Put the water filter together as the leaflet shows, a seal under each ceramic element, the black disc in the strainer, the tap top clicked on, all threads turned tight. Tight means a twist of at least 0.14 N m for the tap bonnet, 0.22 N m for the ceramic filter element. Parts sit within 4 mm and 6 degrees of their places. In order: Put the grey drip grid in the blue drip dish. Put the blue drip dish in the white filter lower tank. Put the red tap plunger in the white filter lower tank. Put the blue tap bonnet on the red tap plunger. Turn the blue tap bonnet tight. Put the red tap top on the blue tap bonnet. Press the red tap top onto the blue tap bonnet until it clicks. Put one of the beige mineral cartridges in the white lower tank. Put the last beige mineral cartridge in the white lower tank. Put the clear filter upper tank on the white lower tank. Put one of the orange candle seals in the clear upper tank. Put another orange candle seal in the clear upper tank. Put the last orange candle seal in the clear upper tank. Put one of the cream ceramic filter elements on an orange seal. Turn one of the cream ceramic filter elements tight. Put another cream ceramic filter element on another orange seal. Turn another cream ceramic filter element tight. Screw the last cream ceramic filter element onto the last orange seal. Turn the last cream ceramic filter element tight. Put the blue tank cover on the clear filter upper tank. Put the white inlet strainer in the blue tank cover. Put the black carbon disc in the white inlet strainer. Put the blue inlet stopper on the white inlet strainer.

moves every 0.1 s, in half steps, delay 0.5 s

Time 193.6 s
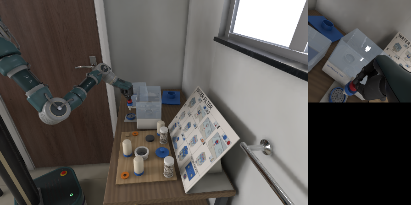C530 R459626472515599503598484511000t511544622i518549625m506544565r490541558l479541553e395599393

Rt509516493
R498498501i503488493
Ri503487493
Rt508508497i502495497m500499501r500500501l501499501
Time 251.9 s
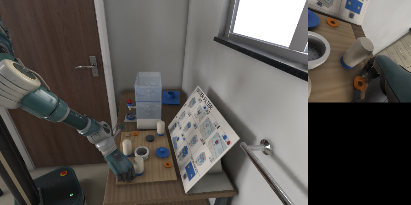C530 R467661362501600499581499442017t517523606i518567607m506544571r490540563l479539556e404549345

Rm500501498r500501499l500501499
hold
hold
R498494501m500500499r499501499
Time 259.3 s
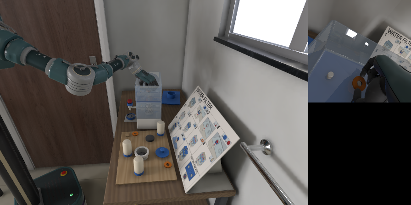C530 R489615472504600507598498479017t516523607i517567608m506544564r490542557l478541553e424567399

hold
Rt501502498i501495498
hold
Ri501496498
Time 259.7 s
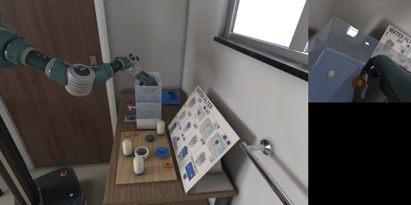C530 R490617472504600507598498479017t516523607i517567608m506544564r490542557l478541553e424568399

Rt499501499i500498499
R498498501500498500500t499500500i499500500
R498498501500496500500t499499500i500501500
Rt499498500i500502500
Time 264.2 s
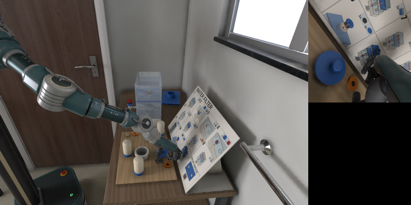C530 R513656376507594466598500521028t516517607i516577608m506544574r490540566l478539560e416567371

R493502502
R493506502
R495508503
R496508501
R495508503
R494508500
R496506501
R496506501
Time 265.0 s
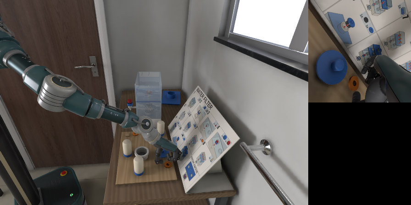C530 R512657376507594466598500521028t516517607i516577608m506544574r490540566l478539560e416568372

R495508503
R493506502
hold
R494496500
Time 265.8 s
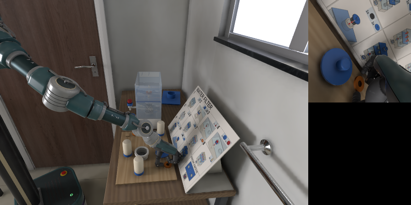C530 R513661376507594466598500521028t516517607i516577608m506544574r490540566l478539560e416571376

hold
Rt500504500i500496500
Rt501510500i501490500
Rt501512500i500498500
R493498502t501509500i500501499
hold
Rt500494500i501496499
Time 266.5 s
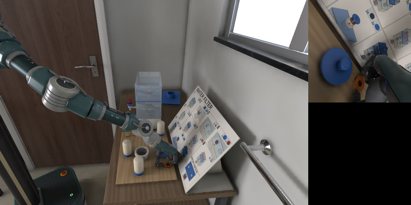C530 R513661376507594466598500521026t516519607i516576608m506544574r490540566l478539560e416571376

R496498501t500492499i501494499m500500498r500500498l501501498
Ri501493499m500500497r500500497
R494498500t500498499m500500497l501500497
Rm500500497r500500497l500500498
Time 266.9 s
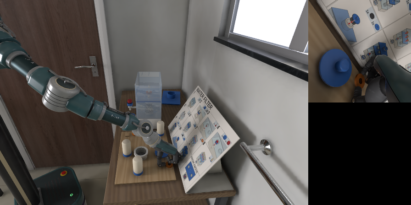C530 R512661376507594466598500521015t517529607i516576608m506544574r490540566l478539560e416571376

R492498500t500501500i501496499m500500497l500500498
R493496502m500500497r500501498l500501498
Rt500501500i501496499r500501498
Ri500496499m500500498l500501499
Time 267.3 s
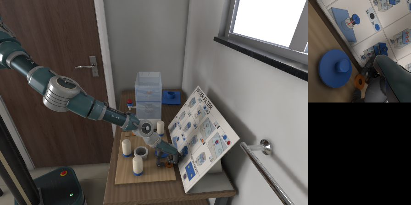C530 R513661376507594466598500521020t517522606i517571608m506544571r490540563l479539557e416571377

R493496502t500501500i500496499l500500499
Rt500501500i500496499r500501499
R493494502t500502500i501495499
R493486502t500502500m500500499r500501498l500500499
R493480502t500502500i501494499m500501498l500501499
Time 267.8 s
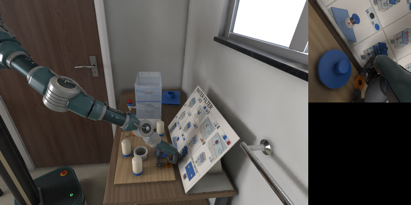C530 R513661376507594466598500521018t517523606i517570608m506544568r490541560l479540555e416571377

R493474502t501503499
R492468512t501504499
R489454524500502500500l501500499
R485434537500504500500t500504499i501495498
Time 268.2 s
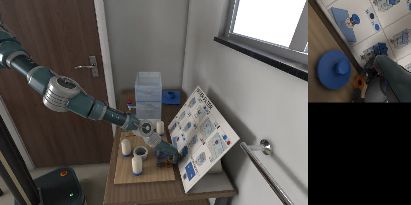C530 R513660376507594466598500521017t517524606i517568608m506544567r490542559l478540554e416570376

R481412551500506500500
R481398559500506500500
R480390563500506500500
R479390565500506500500
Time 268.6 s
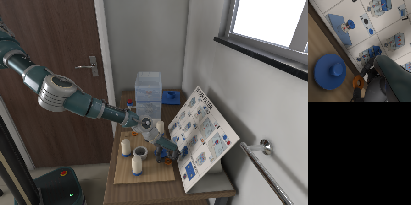C530 R512654378507594466598500521016t517525607i517567608m506545565r490542558l478541553e415566370

R479390565502506501500
R479390565501506502500e513470504
R479390565499506502500e518472511
R479394571499506502500
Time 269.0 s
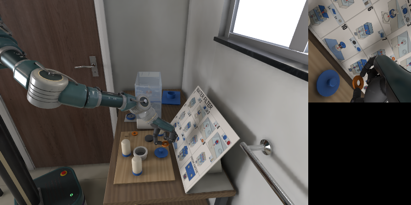C530 R508631391506594465599499516016t517525607i518567608m506545565r490542558l479541552e415557362

R475404580499508502500
R471418592500508500500
R470436604500510500500
R467456613500512500500
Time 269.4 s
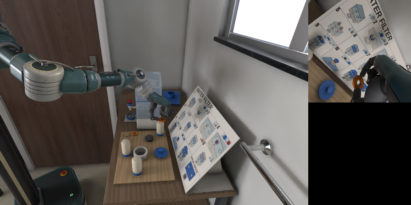C530 R504608405505594465599499511016t517525607i518567608m506545565r490542558l479541552e417551361

R463478620499512502500
R463492619499510502500
R466496611500510500500e521512594
R469506591498510499500
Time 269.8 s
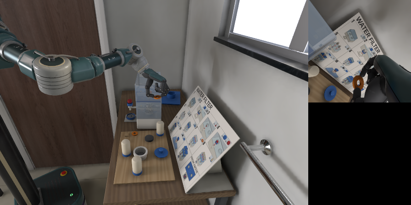C530 R499594422503594466600499505016t517525607i518567608m506545565r490542558l479541552e422551371

R480528555
R491546522
R497554503
R496552501
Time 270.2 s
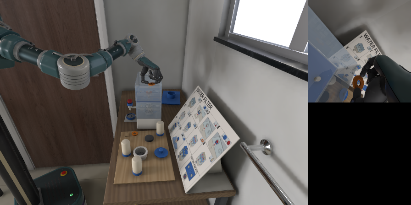C530 R491591449499594466600499496016t517525607i518567608m506545565r490542558l479541552e428555391

R496554501
R498548501
R498540501
R496526499
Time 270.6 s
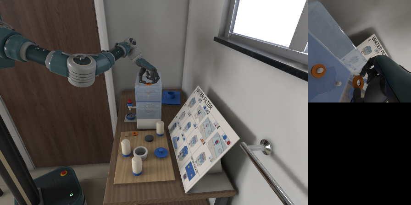C530 R490601454498594465600500495016t517525607i518567608m506545565r490542558l479541552e427559398

R496512499
hold
hold
Rt499503498i500497499r499501499
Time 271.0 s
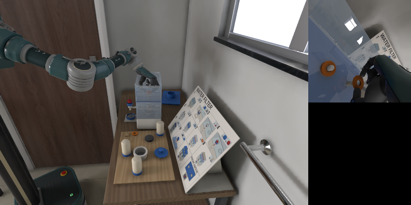C530 R490611454498594465600500495016t517525607i518567608m506545565r490542558l479541552e426563398

Rt499502498r499500500l500500501
R498498501m500499502r500500501
Rr500499502l500499502
hold
R498498499
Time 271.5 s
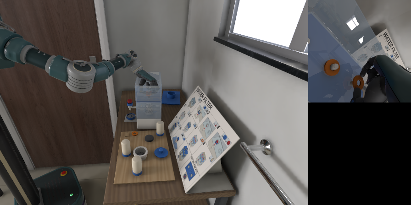C530 R490612454499594465600500495016t517525607i517567608m506545565r490542558l479541552e425564398

hold
hold
R496500499504500499500
R495500496514500502500t500502499m500500501r500500501
R495500494518500503500
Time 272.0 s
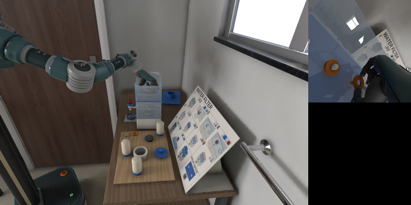C530 R490612454499594465600500495016t517525606i517568608m506544567r490541560l478540554e426564398

R497504495e498496485
R498498499498500499500e501500504
R499496498498502499500m500500499r500500499
R496496499
R496498499502500501500r500501498l500501499
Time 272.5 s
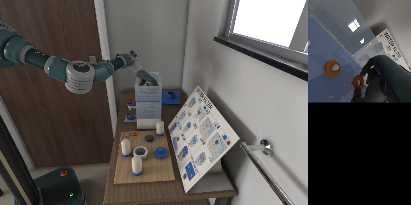C530 R490612454498596473600501495016t517525606i517568608m506544568r490541560l479540554e425564395

hold
hold
R497498497504500499500t500503498i501495498m500501499
R495498496508500500500m500501498
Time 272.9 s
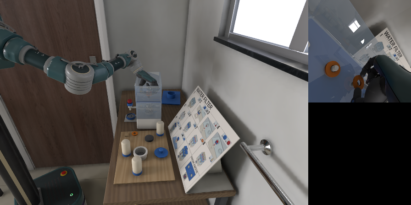C530 R490612454497596472600501495016t517525607i517568608m506544567r490541560l479540554e425564395

R495500494512502501500r500500499
R498498499498500499500l500500499
hold
R498498501
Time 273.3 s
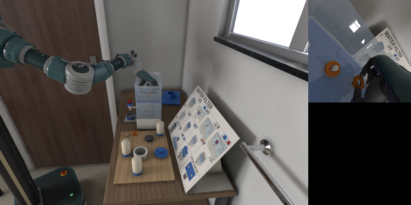C530 R490612454497596473600501495016t517525606i517568608m506544567r490542559l479541553e425564395

hold
hold
hold
hold
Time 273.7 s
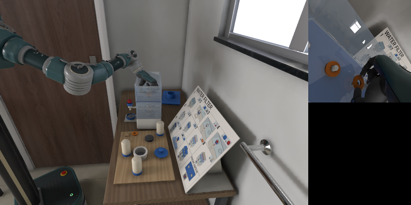C530 R490612454497596473600502496016t517525606i517568608m506545565r490542558l479541552e425564395

R497500497506500500500
R495500496510500501500
R495504496
R496498499500500500500
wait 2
R499498498
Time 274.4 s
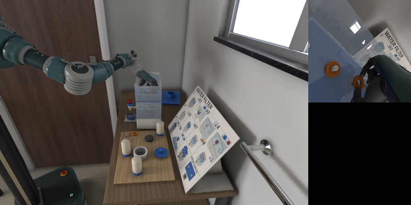C530 R489612454497597477600502496016t517525606i517568608m506545565r490542558l479541552e425564393

hold
hold
R497496497512500501500
R497492497518498503500
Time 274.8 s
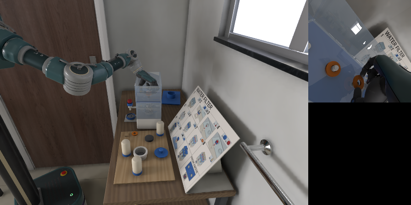C530 R489612454497597476600502496016t517525606i517568608m506545565r490542558l479541552e425564393

R495494496512498501500
hold
R499498498
hold
hold
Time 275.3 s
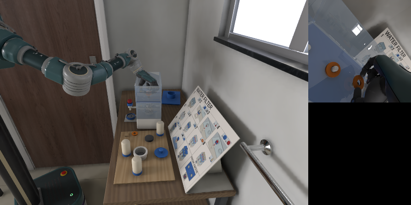C530 R489611455496598483600504498016t517525606i517568608m506545565r490542558l479541552e424564391

hold
R497498495502500501500
R498498493504500501500
R496500493506498500500
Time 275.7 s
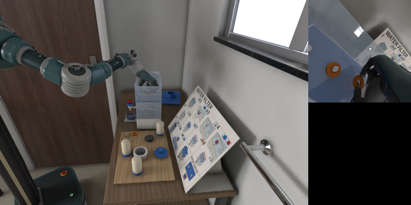C530 R489611455496599483600503498016t517525606i517568608m506545565r490542558l479541552e424564390

R496500491501498498500
R498498499500500500500
hold
hold
R497498497
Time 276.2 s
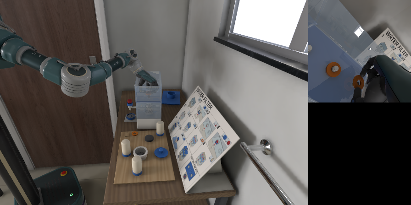C530 R489611454496599485600504499016t517525606i517568608m506545565r490542558l479541552e424564389

hold
hold
hold
R497494497506500500500
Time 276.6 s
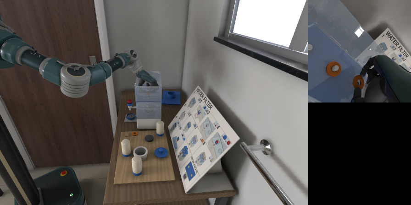C530 R489611455496599485600504499016t517525606i517568608m506545565r490542558l479541552e424564389

R499492498510498501500
R499492496508498500500
hold
R499496498
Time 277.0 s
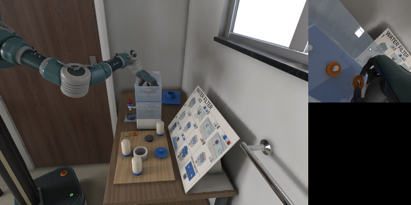C530 R489611455496599485600504499016t517525606i517568608m506545565r490542558l479541552e424564389

hold
hold
R500498494496500499500
R500500492490500497500
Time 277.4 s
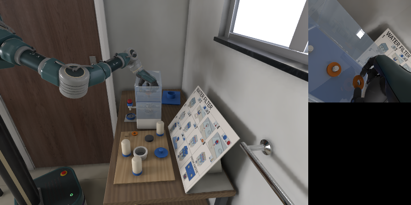C530 R489610455496599489600504501016t517525606i517568608m506545565r490542558l479541552e423564387

R500500492487500496500
R500500492485500496500
R500502494488500497500
R499506498
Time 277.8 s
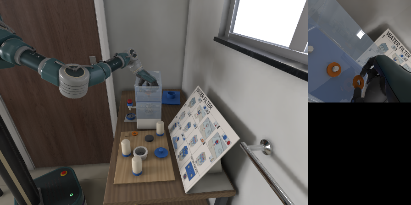C530 R489610455496599488600504501016t517525606i517568608m506545565r490542558l479541552e424564388

R499508498
R496498499
R497494497
hold
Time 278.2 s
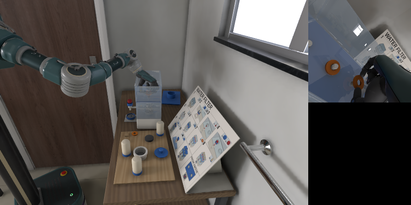C530 R489611453498597478600502501016t517525606i517568608m506545565r490542558l479541552e424564390

hold
hold
hold
R499494496504500499500
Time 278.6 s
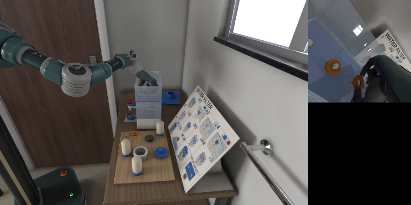C530 R489611454498597477600502501016t517525606i517568608m506545565r490542558l479541552e424564391

R499492496506500500500
hold
hold
hold
R499498498500500500500
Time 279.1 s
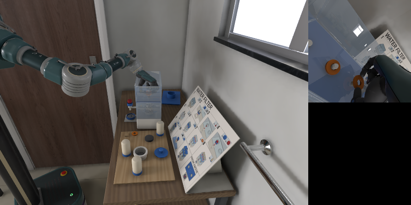C530 R489611454498598478600502501016t517525606i517568608m506545565r490542558l479541552e424564390

R497498497496500499500
R497502495496500499500
R499504498
R497508497
R496498499
